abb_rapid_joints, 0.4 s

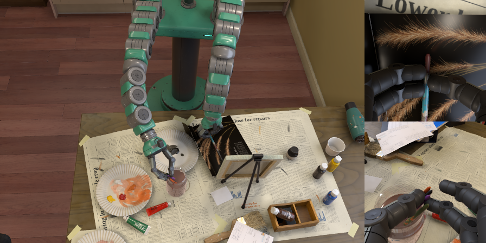R joints -17 26 10 6 57 13 4, 1024 -17 163, 71 53 -47, 66 -74 16, 7, tips 0 -9 146, 12 25 147, -12 6 145. L joints -11 20 4 15 -5 20 -60, 739 144 10, 0 0 -100, -40 92 0, 1, tips 0 11 129, 12 -7 130, -12 -7 130. Camera 1603 33 1365, -56 -1 -83, -7 100 3
T_ROB_R: MoveAbsJ [-16.8,25.9,10.3,6.1,56.6,13.2,4.4], vmax, fine, tool0;
T_ROB_R: g_MoveTo 7.0;
T_ROB_R: Set_thumb [0.0,-8.9,145.9];
T_ROB_R: Set_index [11.5,24.9,146.8];
T_ROB_R: Set_middle [-11.5,5.6,145.0];
T_ROB_L: MoveAbsJ [-11.0,20.0,4.2,14.8,-5.0,20.2,-60.4], vmax, fine, tool0;
T_ROB_L: g_MoveTo 1.1;
T_ROB_L: Set_thumb [0.0,11.0,128.8];
T_ROB_L: Set_index [11.5,-7.2,129.6];
T_ROB_L: Set_middle [-11.5,-7.4,129.9];

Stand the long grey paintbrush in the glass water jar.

T_ROB_R: MoveAbsJ [-17.3,24.4,11.2,6.9,57.4,12.8,3.4], vmax, fine, tool0;
T_ROB_R: g_MoveTo 0.0;
T_ROB_R: Set_thumb [0.0,-6.9,144.6];
T_ROB_R: Set_index [11.5,25.4,146.8];
T_ROB_R: Set_middle [-11.5,1.8,143.7];
T_ROB_L: MoveAbsJ [-11.1,19.2,4.4,14.6,-4.6,21.1,-60.6], vmax, fine, tool0;
T_ROB_L: g_MoveTo 0.0;
T_ROB_L: Set_thumb [0.0,6.5,126.9];
T_ROB_L: Set_index [11.5,-4.7,129.1];
T_ROB_L: Set_middle [-11.5,-3.8,129.0];
